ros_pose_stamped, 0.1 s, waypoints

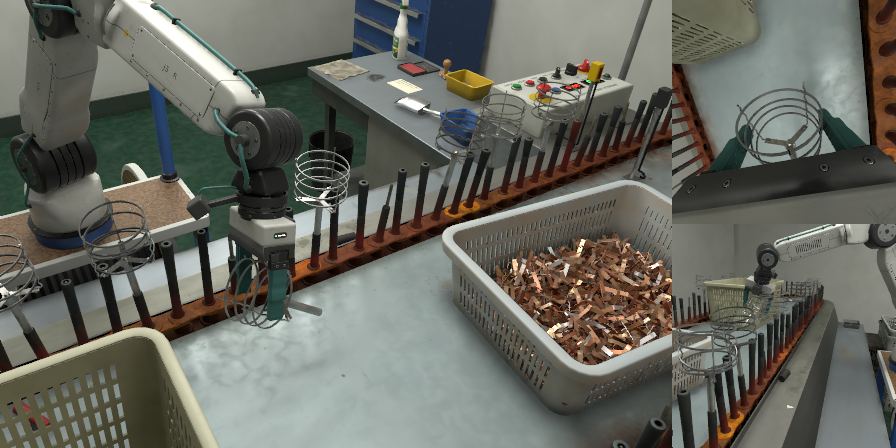R 909 122 309, 28 -22 -93, -96 -1 -28, 91. Camera 1458 -124 869, -67 45 -59, 54 84 3
pose: {position: {x: 0.9091, y: 0.1219, z: 0.3086}, orientation: {x: -0.689, y: 0.702, z: -0.179, w: 0.023}}
gripper: {position: 0.0911}

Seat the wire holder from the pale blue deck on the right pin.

pose: {position: {x: 0.8549, y: 0.1216, z: 0.3826}, orientation: {x: -0.783, y: 0.541, z: -0.305, w: -0.014}}
gripper: {position: 0.0810}
